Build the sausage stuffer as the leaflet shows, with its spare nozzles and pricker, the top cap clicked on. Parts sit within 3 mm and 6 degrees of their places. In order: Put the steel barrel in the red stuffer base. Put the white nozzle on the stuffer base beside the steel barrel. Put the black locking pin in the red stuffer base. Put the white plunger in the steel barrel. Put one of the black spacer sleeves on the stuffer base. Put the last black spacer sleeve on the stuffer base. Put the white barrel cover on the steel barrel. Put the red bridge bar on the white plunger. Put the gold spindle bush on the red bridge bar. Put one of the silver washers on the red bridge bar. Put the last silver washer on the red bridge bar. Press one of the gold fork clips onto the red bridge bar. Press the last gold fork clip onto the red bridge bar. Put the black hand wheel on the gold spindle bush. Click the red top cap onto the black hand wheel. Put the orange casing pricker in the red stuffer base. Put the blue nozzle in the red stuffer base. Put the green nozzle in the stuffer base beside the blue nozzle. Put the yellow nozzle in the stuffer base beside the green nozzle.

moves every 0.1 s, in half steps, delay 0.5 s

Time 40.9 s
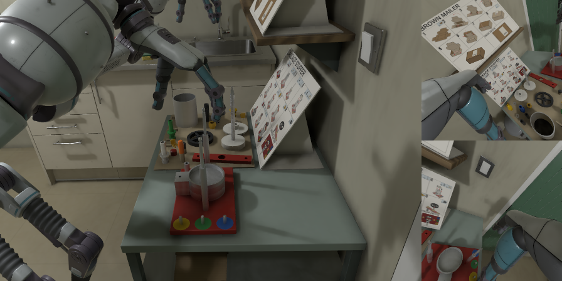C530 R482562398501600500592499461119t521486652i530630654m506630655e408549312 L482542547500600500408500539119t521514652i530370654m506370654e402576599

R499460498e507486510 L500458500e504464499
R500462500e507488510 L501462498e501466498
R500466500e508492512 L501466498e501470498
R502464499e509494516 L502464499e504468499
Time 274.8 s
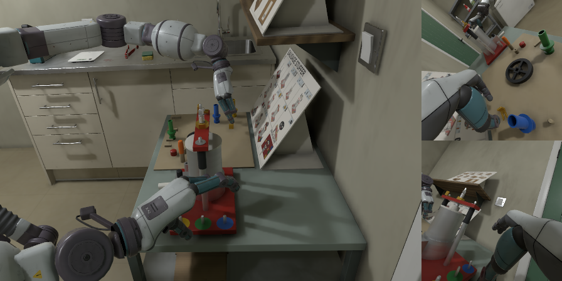C530 R490611370555567549564428526119t521486652i530630654m506630654e347580278 L508626512526597501495500600024t521473653i522410655m509446592e394556576

L495460497497466505500
L495462497498462507500e482462516
L495468497497462505500e487460512
L497474497497462505500
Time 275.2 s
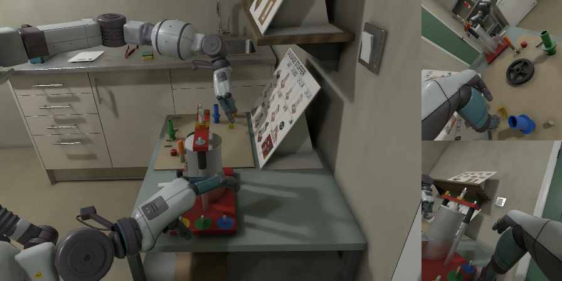C530 R490611370555567549564428526119t521486652i530630654m506630654e347580278 L508623512525597503488500599025t521474653i522410655m509446592e393554576

L499478498497462505500
L498486499497464505500
L499488498497468503500
L500492500497472503500
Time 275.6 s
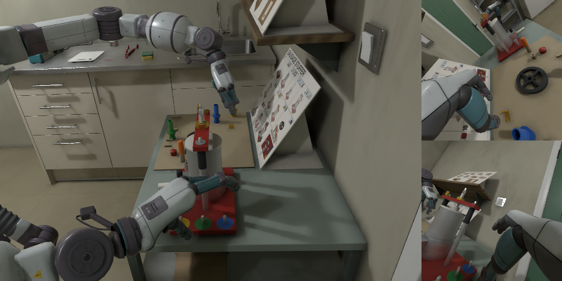C530 R490611370555567549564428526119t521486652i530630654m506630654e347579279 L507616511519598507463501593026t521474653i522409655m509446592e390547579

L500494500497476503500e496478501
L500494500499480502500
L499496498499482502500
L500498500499478502500
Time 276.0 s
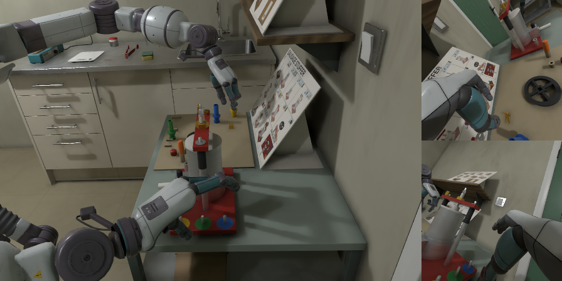C530 R490611370555567549564428526119t521486652i530630654m506630654e347579279 L507613511514599509441501581026t521474653i522409655m509446592e388542581

L501498502497476503500
L500496500496478501500
L500498500498482501500
L500498500498484501500e503482495
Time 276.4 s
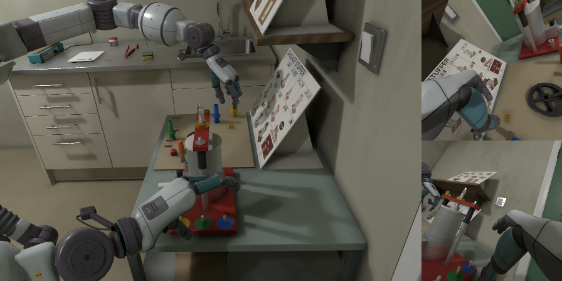C530 R490611370555567549564428526119t521486652i530630654m506630654e347579279 L506612511510599509429501571026t521474653i522409655m509446592e388538581

L502498499498484501500
L502498499498484501500
L500504500499484502500
L500502500499484502500
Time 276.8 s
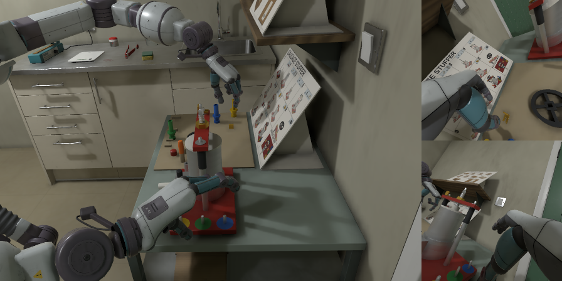C530 R490611370555567549564428526119t521486652i530630654m506630654e347579279 L506611511507599509419501559026t521474653i522409655m509446592e388536581

L500502500498484501500
L502502499498484501500
L502502501498484501500
L502504501498482501500
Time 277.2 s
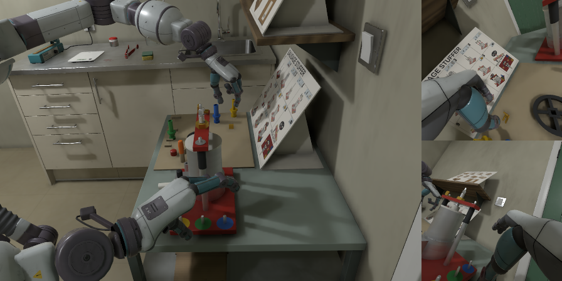C530 R490611370555567549564428526119t521486652i530630654m506630654e347579279 L506611511505600508413501549026t521474653i522409655m509446592e388533580

L502506501498480501500
L502510499496476501500
L504512501496472501500e508496491
L505520503496468501500e511496488
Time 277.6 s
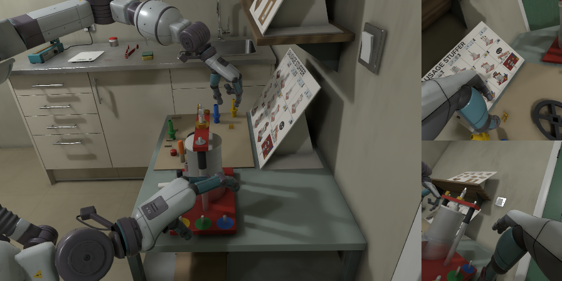C530 R490611370555567549564428526119t521486652i530630654m506630654e347579279 L507612511503600507408501539026t521474653i522409655m509446592e388533579

L507526502494464500500e511498488
L508532500494462500500
L509538502496464501500
L507542502498474501500
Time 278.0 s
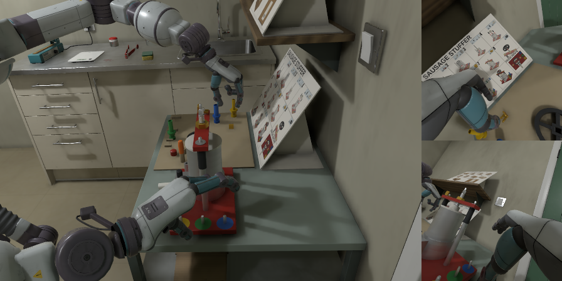C530 R490611370555567549564428526119t521486652i530630654m506630654e347579279 L507613511502600505403500523026t521474653i522409655m509446592e389532578

L504544501498486499500
L502528499
hold
L500498500
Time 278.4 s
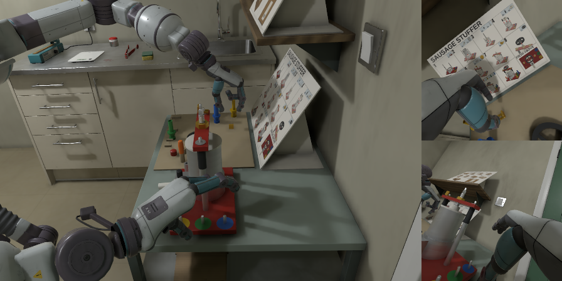C530 R490611370555567549564428526119t521486652i530630654m506630654e347579279 L509620511500600501400500497026t521474653i522409655m509446592e393533575

hold
hold
hold
L498526501501500502500t500497500i500503500e505506496
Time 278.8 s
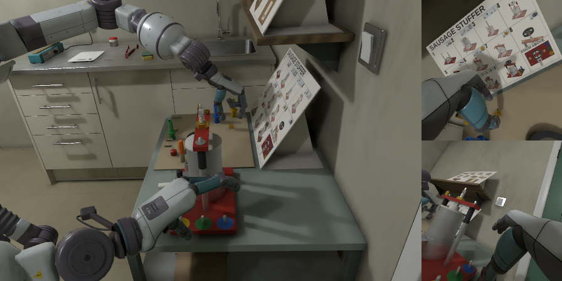C530 R490611370555567549564428527119t521486652i530630654m506630654e347579279 L509626511500600500400500491026t521474653i522409655m509446592e394536574

L496550501502502501500t501494500i501507500e508516493
L496554501t500491500i501510500e508514493
L500532500t500489500i501511500e505512496
L500514500t500489500i501511500e500504500
Lt500489500i501506500e500502500
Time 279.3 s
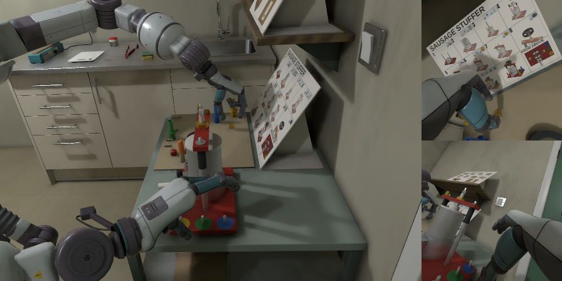C530 R490611370555567549564428526119t521486652i530630654m506630654e347579279 L509626511501600500400501491026t521474653i522410655m509446592e394537574

Lt500496500i501507500
Lt500499499i501505499
Lt501494497i502511496m500500498
Lt502488496i502514495m500501496
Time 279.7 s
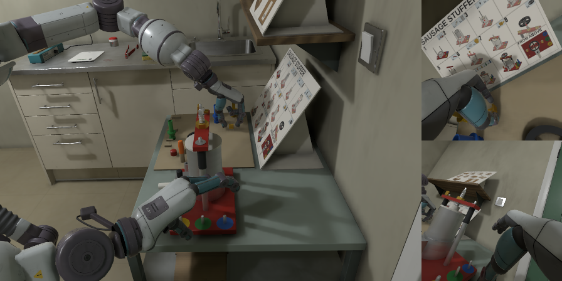C530 R490611370555567549564428526119t521486652i530630654m506630654e347580278 L509635511500600501400500492010t521464654i523421655m509446592e396539573

Lt502485495
Lm500500496
Li502513496m500500496
L500500500m500500496
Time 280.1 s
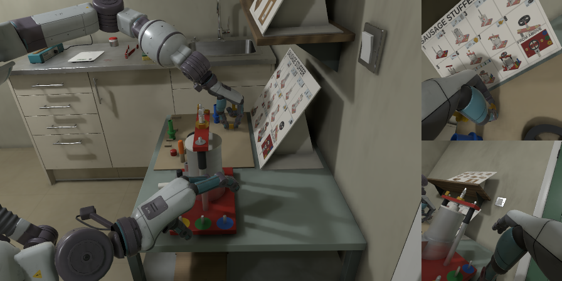C530 R490611370555567549564428526119t521486652i530630654m506630654e347579279 L509635511500600501400500492004t521460654i524425656m509446592e396539573

L500498500m500500496
L497484497500502500500
L493468492500504500500m500500496
L479456471500514500500
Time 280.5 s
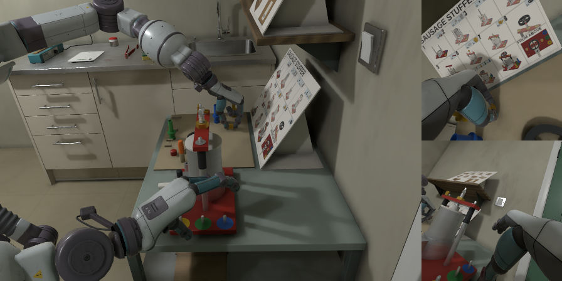C530 R490611370555567549564428526119t521486652i530630654m506630654e347579279 L509635511500600501400500492002t521459653i524426655m509446588e396539573

L461452447500524500500
L448446430502532499500m500499498e486470508
L443440421500536500500e487466506
L439438416500538500500e487470506
